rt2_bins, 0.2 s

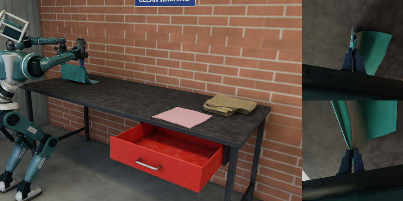R 574 -118 971, 1 0 -100, 100 -1 1, 7. L 571 114 971, 1 0 -100, 100 -2 1, 4. Base. Camera -1059 -1895 1377, 81 52 -29, 55 -84 3

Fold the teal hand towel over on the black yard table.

0 119 129 119 127 120 128 242 119 128 120 128 120 128 255 128 128 128
